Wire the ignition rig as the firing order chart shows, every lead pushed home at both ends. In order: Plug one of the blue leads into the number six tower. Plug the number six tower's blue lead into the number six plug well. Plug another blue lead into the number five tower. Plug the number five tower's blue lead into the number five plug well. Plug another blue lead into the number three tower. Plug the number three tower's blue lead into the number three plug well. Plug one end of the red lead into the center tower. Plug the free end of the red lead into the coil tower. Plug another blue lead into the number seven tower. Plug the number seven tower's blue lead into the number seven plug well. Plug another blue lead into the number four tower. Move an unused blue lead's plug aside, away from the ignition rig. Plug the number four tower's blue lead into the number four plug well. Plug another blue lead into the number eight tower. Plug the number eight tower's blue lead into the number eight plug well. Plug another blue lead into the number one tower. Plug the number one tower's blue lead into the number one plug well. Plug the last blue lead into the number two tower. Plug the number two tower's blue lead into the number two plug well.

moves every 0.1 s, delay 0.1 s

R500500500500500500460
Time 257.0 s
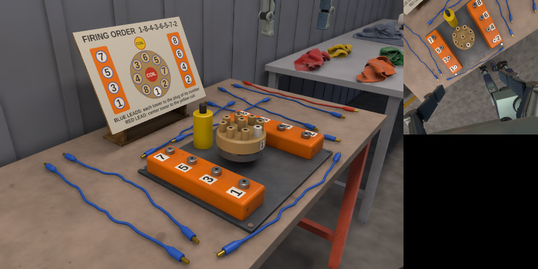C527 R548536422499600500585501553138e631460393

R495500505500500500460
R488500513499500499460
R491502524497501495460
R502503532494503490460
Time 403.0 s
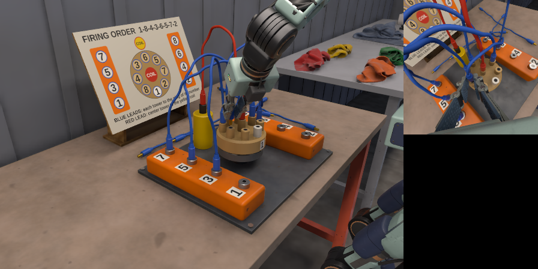C527 R520587442482579559596500529016e599481425

hold
hold
R500501499500499501500
hold
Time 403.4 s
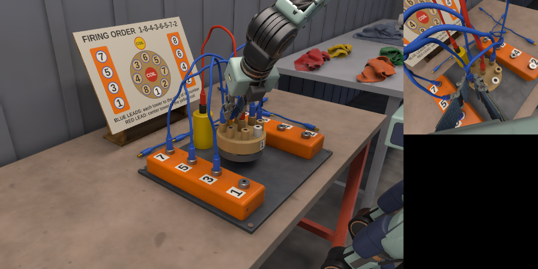C527 R520587442482579559596500530016e599481425

R501502500500499501500
R501503500500499501500
R501504500500499501500
R500505500
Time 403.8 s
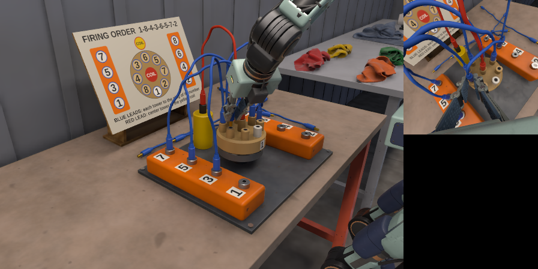C527 R520589441479579558595502531016e600480425

R500507500
R500507500
hold
hold
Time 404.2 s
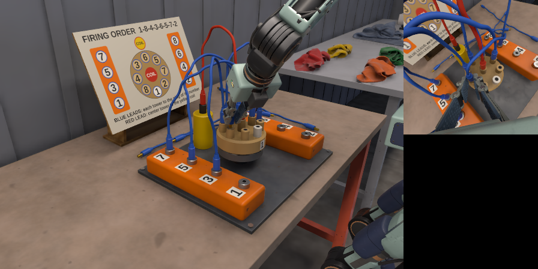C527 R520591441479578558595502531016e599481424

R500506500499500500500
R501511500
R500514500498499499500
R501514500
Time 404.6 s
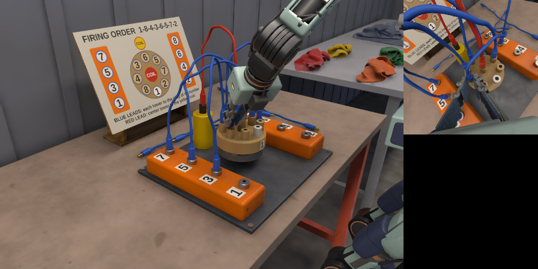C527 R520592442478578558595503531016e599481424

R501517501497500499500
R501518501497500498500
R501517501
hold
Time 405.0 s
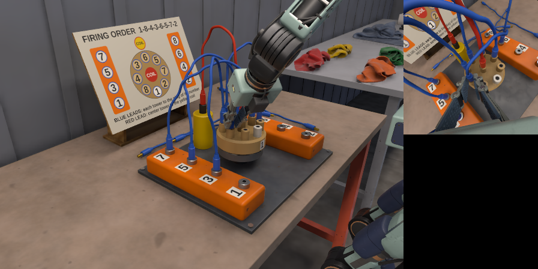C527 R521594442477579557595504532016e598482424

R501512500498500498500
R500507500499500498500
R500502500
R500498500500500499500
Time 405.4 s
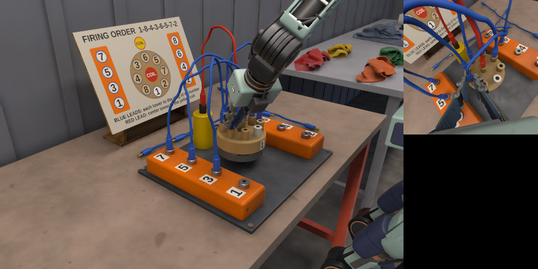C527 R520594442478579557595503532016e598482424

R500497499
hold
hold
R500497500500500500510
hold
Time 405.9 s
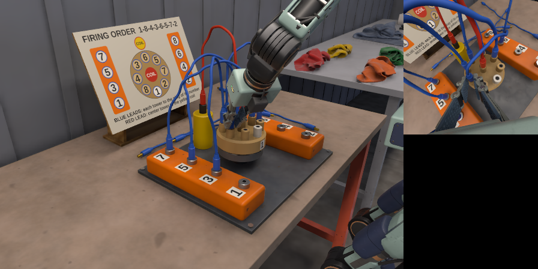C527 R520594442479579557595503532016e599482424

hold
R501500499
R503498495
R507493487498498499500
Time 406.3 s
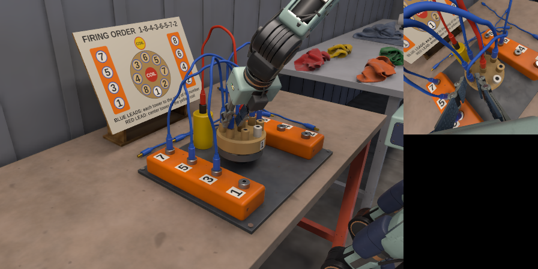C527 R520593441478579557595503532026e599481424

R514491484494495497500
R522493489491492494500
R527496497489489492506
R528498502488488491500
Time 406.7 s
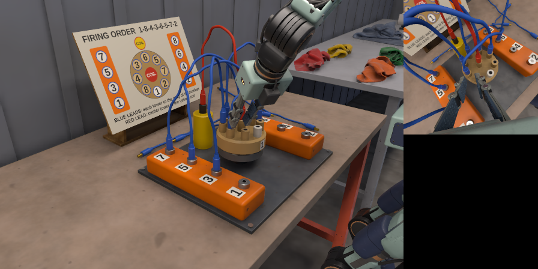C527 R526590436478584550592501538026e604476428

R527500505488489490500
R526502507489489490500
R527503510490488489500
R528503512490487489500
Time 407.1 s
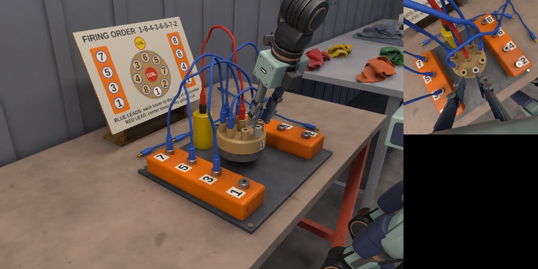C527 R538589438483593531584497554032e613468439

R527504515491487490500
R527505519491487490500
R528505522492486490500
R528506526492485491500
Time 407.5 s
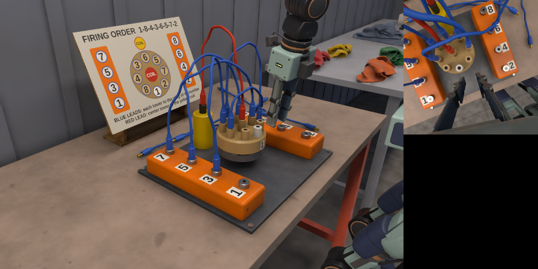C527 R551591446494599514569494572032e621464450

R529507530492485492500
R529508534492485492500
R529509538493484493500
R529509542493484494500
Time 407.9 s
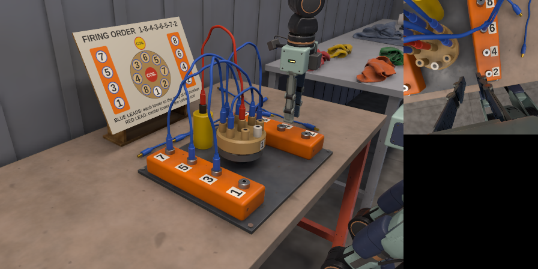C527 R564594460503600502550496586032e624463458

R527509545493484494500
R524510546494484494500
R519511548494484493500
R514510549495485491500
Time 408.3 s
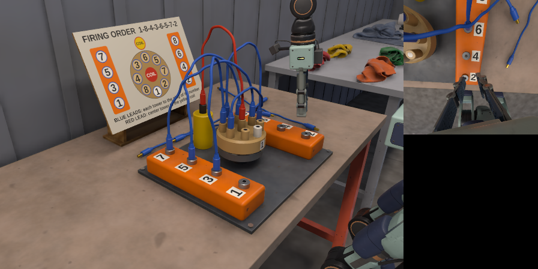C527 R574599480512599494528502596032e621466468

R506509550496485490500
R499508550498485489500
R490507548500486488500
R481507546501486487500
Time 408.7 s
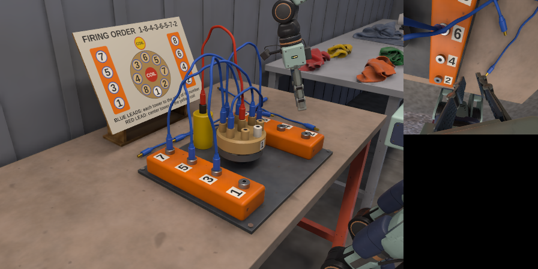C527 R576602502529595493507505600032e609475480

R474507544503486487500
R469507542505487487500
R467511539505488488500
R468517534505488489500
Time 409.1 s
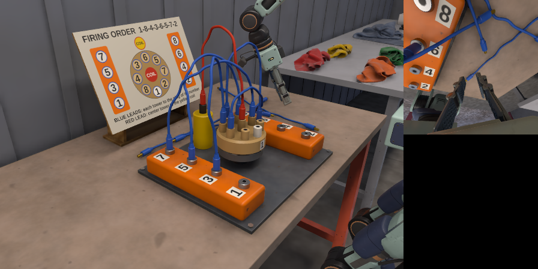C527 R565605521548588503489503599032e591493488

R475520526505490491500
R484519513503494495500
R493514504502497499500
R497506500
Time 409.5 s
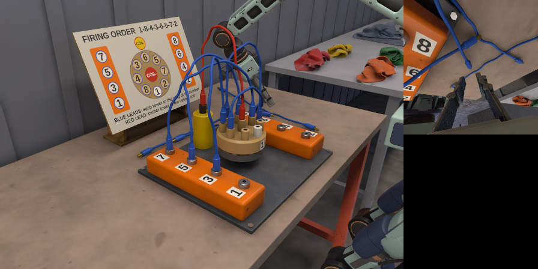C527 R556613530557582512478501598032e582507489

hold
hold
hold
R500507500
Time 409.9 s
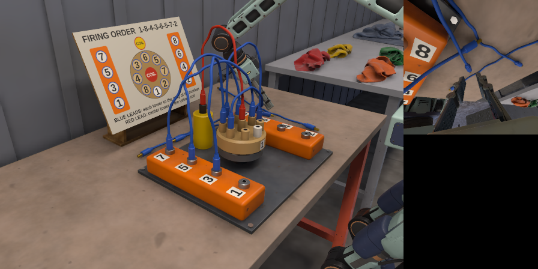C527 R556614530556582513477500597032e582507489

R499513500500500501500
R499516500
R499515500
R500514500
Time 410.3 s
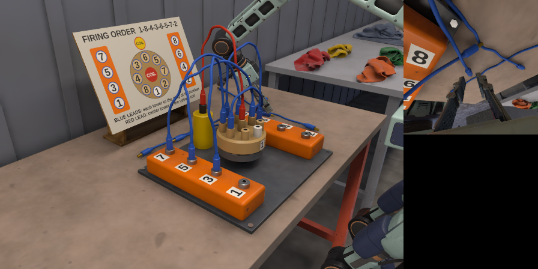C527 R555619530555582513477500597032e580510490

R500511500
R500506500
hold
hold
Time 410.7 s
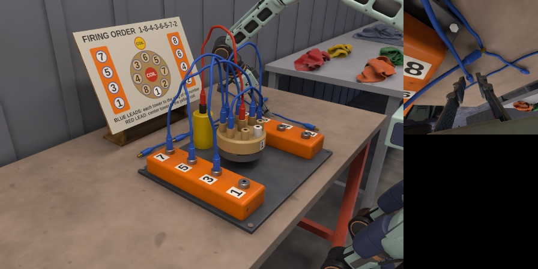C527 R555623530555582513477499597032e579512490

R500500500500500500468
hold
hold
hold
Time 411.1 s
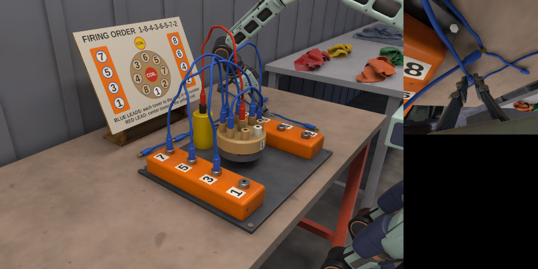C527 R555623530555582513477499597016e579512490

hold
hold
R500490505500498500500
R499481513500495500500
R498480528499491501500
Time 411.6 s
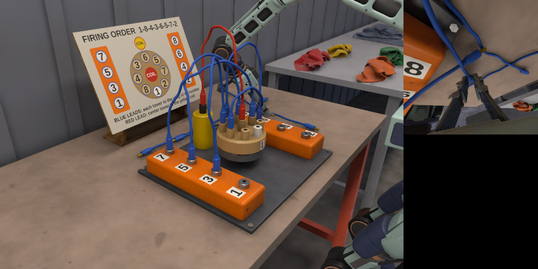C527 R555621531555582515475499597016e580510490

R496485542499487500500
R496492550500484500500
R496498553501482500500
R495500554501481500500
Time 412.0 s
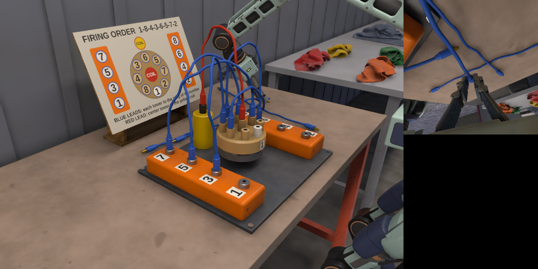C527 R554615547552583523459501591016e582511494

R495502554500481500500
R495503554500482500500
R496505553501482501500
R496509548501484501500
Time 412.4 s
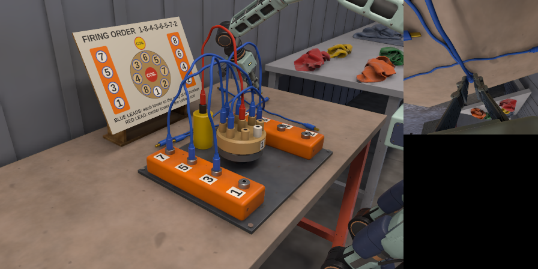C527 R551616573543582537434501575016e585518503

R496513539500486501500
R497516528500490500500
R498517518501493500500
R498516509
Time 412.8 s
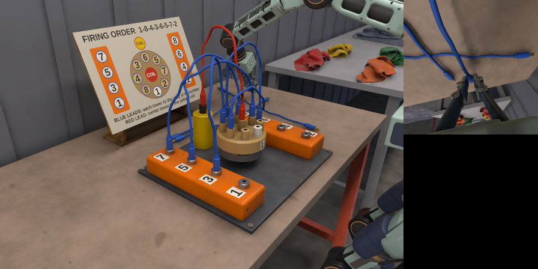C527 R550621587536583543422501563016e586524508

R499514504500498501516
R500508501
hold
hold
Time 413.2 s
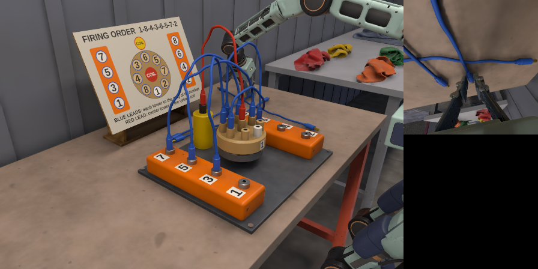C527 R550626590534583545420500560029e586528509

R500499500
R500492500
R500484500
R499481500
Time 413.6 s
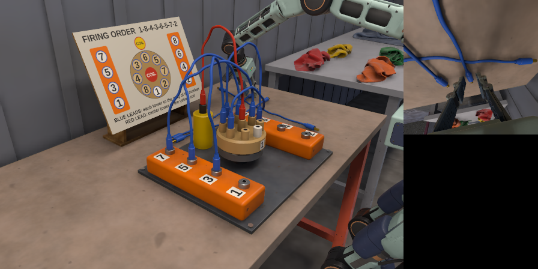C527 R550624590534583545420500560032e586525509

R500486500
R500492500
hold
hold
